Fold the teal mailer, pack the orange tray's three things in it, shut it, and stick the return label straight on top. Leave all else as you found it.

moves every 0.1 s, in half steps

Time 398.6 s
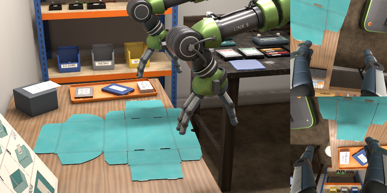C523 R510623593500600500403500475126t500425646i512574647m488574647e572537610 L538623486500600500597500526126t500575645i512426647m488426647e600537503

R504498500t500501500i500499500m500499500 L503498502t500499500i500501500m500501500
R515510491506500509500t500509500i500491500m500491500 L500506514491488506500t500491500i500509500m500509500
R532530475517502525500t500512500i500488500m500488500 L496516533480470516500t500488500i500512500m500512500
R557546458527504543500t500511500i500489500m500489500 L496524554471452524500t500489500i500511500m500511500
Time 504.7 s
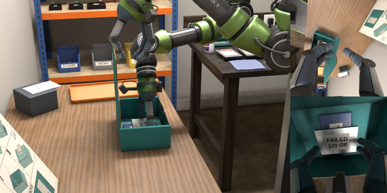C523 R499645536499600502488498599097t500440645i512555647m488555647e573572590 L489577491486599499411487456024t500521646i512480647m488480647e582573486

Rt500496500i500504500m500504500
Rt500494500i500508500m500508500
Ri500507500m500507500
Rt500498501
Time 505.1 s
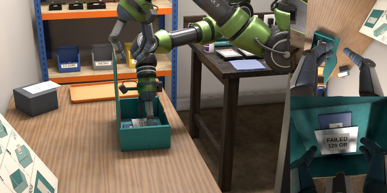C523 R499645536499600502488498599111t500434645i512563647m488563647e573572590 L489577491486599499411487456024t500521646i512480647m488480647e582573486

hold
Ri500501500m500501500
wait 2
R502474501t500508500i500492500m500492500
R502448501t500511500i500489500m500488500
R502414501t500511500i500489500m500488500
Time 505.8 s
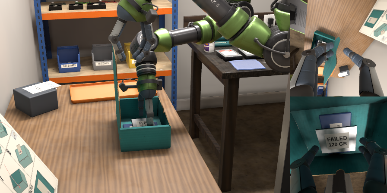C523 R499643536499600502488498599100t500441646i512558647m488558647e573572590 L489577491486599499411487456024t500521646i512480647m488480647e582573486

R505396510500504500500t500511500i500489500m500488500
R512402545500520500500t500511500i500489500m500488500
R521420587498538499500t500511500i500489500m500488500
R522448623498556499500t500506500i500495500m500499500
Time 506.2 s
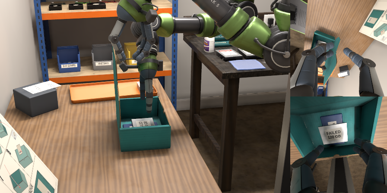C523 R500628541499600501496499600073t500454646i512545647m488543647e579573593 L489577491486599499411487456024t500521646i512480647m488480647e582573486

R514470643499568497500t500504500i500497500m500497500
R501490649500576496500t500503500i500497500m500497500
R487504648502580494500m500497500
R480516648504580493500t500510498i500492499m500492499
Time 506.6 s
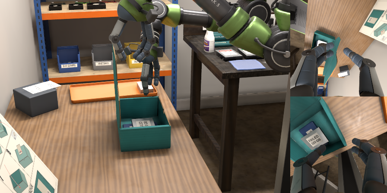C523 R501624563502600500533500594065t500458646i512541647m488540647e590572596 L489577491486599499411487456024t500521646i512480647m488480647e582573486

R477522649504582493500t500502500i500499500m500499500
R483524650505582496500t500508499i500494499m500494499
R490526652504582498500t500498500i500501500m500501500
R496524653504580500500t500498500
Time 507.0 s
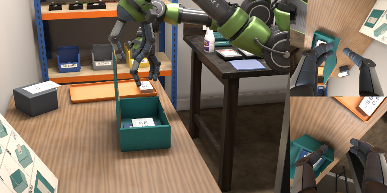C523 R498628586505600499570497571054t500465645i512536646m488536646e594572594 L489577491486599499411487456024t500521646i512480647m488480647e582573486

R498522653505580503500
R499520644507574504500
R501518630506566506500
R500516609504554505500
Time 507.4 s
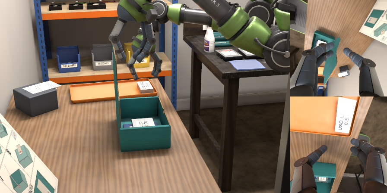C523 R497631609504600499593497537060t500461645i512538646m488538646e594572590 L489577491486599499411487456024t500521646i512480647m488480647e582573486

R500512587504542505500
R500508557503528502500
hold
hold
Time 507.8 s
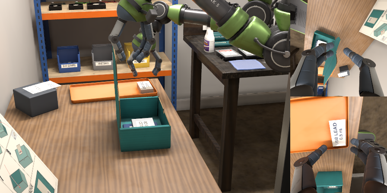C523 R497633620502600500598498519060t500461645i512538646m488538646e593572590 L489577491486599499411487456024t500521646i512480647m488480647e582573486

hold
hold
hold
R497524501
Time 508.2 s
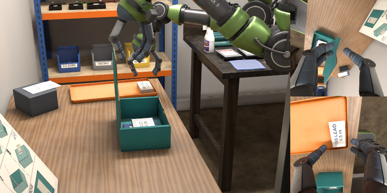C523 R497633621502600500598498518060t500461645i512538646m488538646e593572590 L489577491486599499411487456024t500521646i512480647m488480647e582573486

R494548501
R493562503
R496560502
R499548502
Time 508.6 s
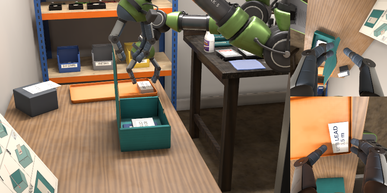C523 R496642621502600500598498518060t500461645i512538646m488538646e591572590 L489577491486599498411487456024t500521646i512480647m488480647e582573486

R500536500
R501522498
R501512498
R498506499
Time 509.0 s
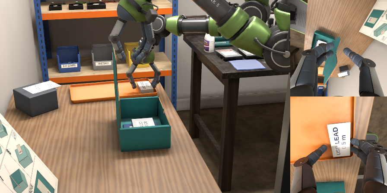C523 R496646621502600500598498518060t500461645i512538646m488538646e590572591 L489577491486599499411487456024t500521646i512480647m488480647e582573486

R494502498
R489500498
R486498496
R484498495
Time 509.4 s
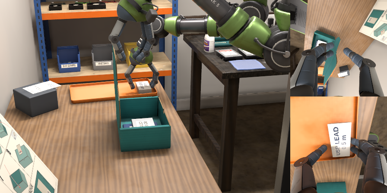C523 R494646621502600500598498518060t500461645i512538646m488538646e589573591 L489577491486599498411487456024t500521646i512480647m488480647e582573486

R486500496
R492502497
R500506500
R504510500
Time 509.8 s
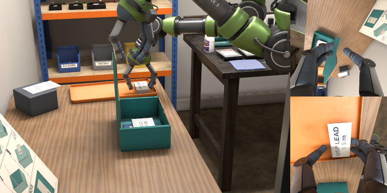C523 R493647620502600500598498518060t500461645i512538646m488538646e587573592 L489577491486599498411487456024t500521646i512480647m488480647e582573486

R506512502
hold
R504504500
hold
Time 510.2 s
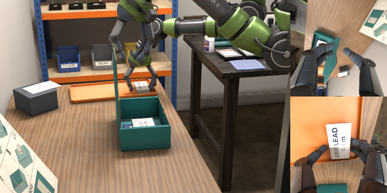C523 R493648620502600500598498518060t500461645i512538646m488538646e587573592 L489577491486599498411487456024t500521646i512480647m488480647e582573486

R503500499
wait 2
Rt500505500i500495500m500495500
hold
Ri500495500
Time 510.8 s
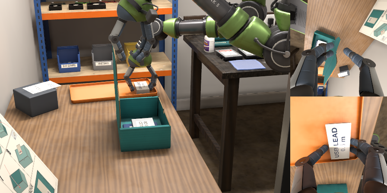C523 R493648620502600500598498518053t500465645i512535646m488534646e588573592 L489577491486599498411487456024t500521646i512480647m488480647e582573486

Rt500505500i500495500m500495500
Rt500505500i500495500m500495500
Ri500495500
Rt500501500i500499500m500499500
Rt500504499i500497499m500498499
Rt500507498i500496499m500496499
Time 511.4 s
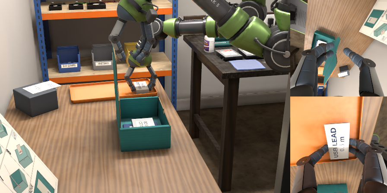C523 R493648620502600500598498518047t500468645i512532646m488531646e588573592 L489577491486599498411487456024t500521646i512480647m488480647e582573486

hold
Ri500495499m500495499
Rt500506499
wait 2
R503482499
R501462498
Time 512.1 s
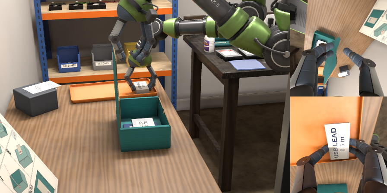C523 R493648620502600500598498518046t500469645i512532646m488531646e588573592 L489577491486599498411487456024t500521646i512480647m488480647e582573486

R503438492500498500500
R503424481500494500500
R504426448498476499500
R508436413497458498500
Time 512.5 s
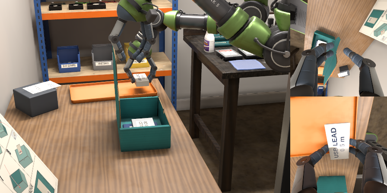C523 R493638618502600500598498522046t500469645i512532646m488531646e590572591 L489577491486599498411487456024t500521646i512480647m488480647e582573486

R510448383493444496500
R509456369494436494500
R510462364492432495500
R511466363493430496500
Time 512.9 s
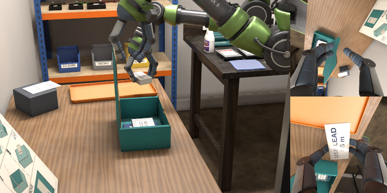C523 R494630599505600499586497551046t500469645i512532646m488531646e592572593 L489577491486599498411487456024t500521646i512480647m488480647e582573486

R514468365494430498500
R518468367496430502500
R523468373497430505500
R528470376498430506500
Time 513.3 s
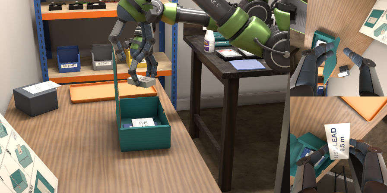C523 R496626578505600499561498579046t500469645i512532646m488531646e591572595 L489577491486599498411487456024t500521646i512480647m488480647e582573486

R529474379499430509500
R529480379501430510500
R525490378499430509500
R517500376500432507500
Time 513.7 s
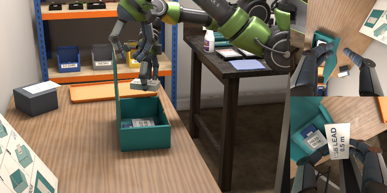C523 R500622559500600501527499596046t500469645i512532646m488531646e589573596 L489577491486599498411487456024t500521646i512480647m488480647e582573486

R506510381501438503500
R495518391500446500500
R489520408499458497500
R488518426499468497500
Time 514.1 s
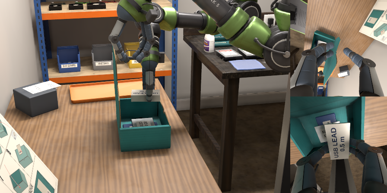C523 R500625542499600502496498600046t500469645i512532646m488531646e579573593 L489577491486599498411487456024t500521646i512480647m488480647e582573486

R492510452
R497504475
hold
hold
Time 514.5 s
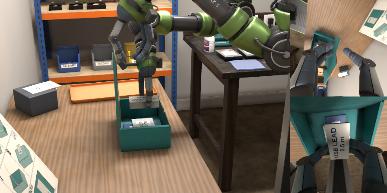C523 R499626536500600502488498599046t500469645i512532646m488531646e575573591 L489577491486599499411487456024t500521646i512480647m488480647e582573486

hold
hold
R500526500
R502552501
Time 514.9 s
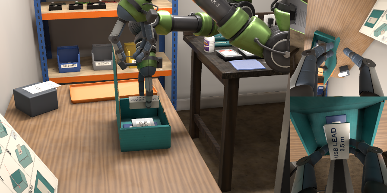C523 R499627536500600501488499599046t500469645i512532646m488531646e574573591 L489577491486599499411487456024t500521646i512480647m488480647e582573486

R502572501
R502576501500500500500
R502568501
R502554501
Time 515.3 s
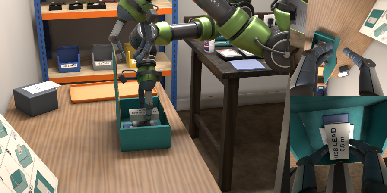C523 R499638536500600502488498599046t500469645i512532646m488531646e574573591 L489577491486599499411487456024t500521646i512480647m488480647e582573486

R502534501
R502518501
hold
hold
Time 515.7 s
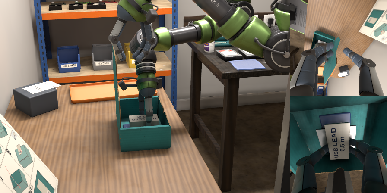C523 R499643536500600502488498599046t500469645i512532646m488531646e573572590 L489577491486599499411487456024t500521646i512480647m488480647e582573486

hold
hold
Rt500503500i500497500m500497500
Rt500501500i500500501m500499500
Rt500499500i500502500m500502500
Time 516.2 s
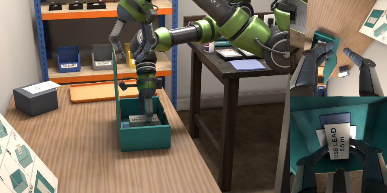C523 R499643536500600501488499599047t500468645i512533647m488532646e573572590 L489577491486599499411487456024t500521646i512480647m488480647e582573486

Rt500497500i500503500m500503500
Rt500496500i500504500m500504500
Rt500493500i500506500m500506500
Ri500504500
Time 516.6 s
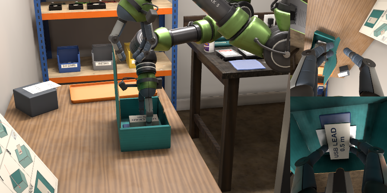C523 R499643536500600501488498599057t500463645i512537647m488537646e573572590 L489577491486599499411487456024t500521646i512480647m488480647e582573486

hold
hold
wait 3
R503474499
R502446501
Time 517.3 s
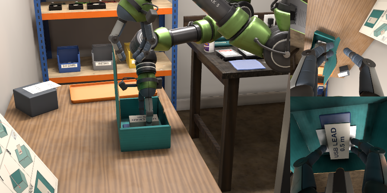C523 R499642536500600501488499599061t500460645i512538647m488539646e573572590 L489577491486599499411487456024t500521646i512480647m488480647e582573486

R502416504
R501400513 L501498503
R500408545498498506500 L494498520500506500500
R497428581498498511500 L487498539497512501500
